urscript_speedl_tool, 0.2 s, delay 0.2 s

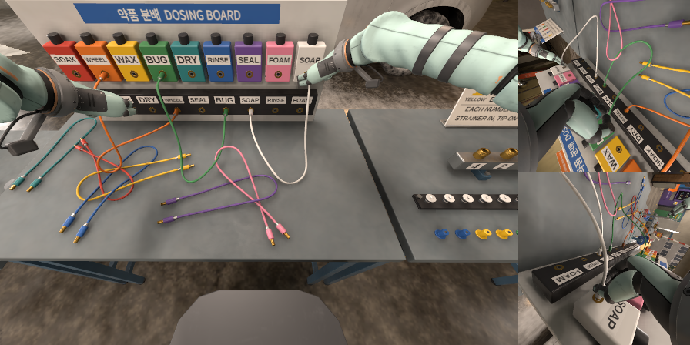R 149 287 538, -2 59 81, -94 27 -21, 3, tips 18 38 102, 15 55 93, 2 53 106. L -301 253 346, -41 60 69, -91 -27 -31, 0, tips 15 -31 91, 15 -47 92, 5 -36 63. Base. Head 0 45. Camera 1329, 0 81 59, 100 0 0

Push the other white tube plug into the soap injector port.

speedl(in_tool([-0.009, -0.006, 0.025, 0.00, 0.00, 0.00]), a=5) # right
rq_move(255) # right
set_thumb([-0.007, 0.003, 0.003]) # right
set_index([0.000, 0.000, 0.000]) # right
set_middle([0.000, 0.000, 0.000]) # right
speedl(in_tool([0.000, 0.000, 0.003, 0.00, 0.00, 0.00]), a=5) # left
rq_move(255) # left
set_thumb([0.000, 0.000, 0.000]) # left
set_index([0.000, 0.000, 0.000]) # left
set_middle([0.000, 0.000, 0.000]) # left
set_base([0.000, 0.000, 0.00])
set_head([0.00, 0.00])
